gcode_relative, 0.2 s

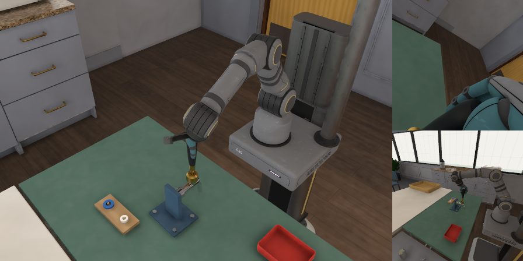R 442 -10 224, 0 0 -100, -64 -77 0, 23, tips 12 19 105, 21 55 106, 5 55 106. Base. Camera 943 516 899, -54 -55 -64, -72 70 0

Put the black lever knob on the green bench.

G91 G1 X-0.1 Y0.1 Z0.2 A-0.2 B0.2 C11.2 S6.5
M100 (thumb) 1.5 12.7 -2.8
M100 (index) -0.6 0.3 -1.6
M100 (middle) 0.1 -3.4 -2.5
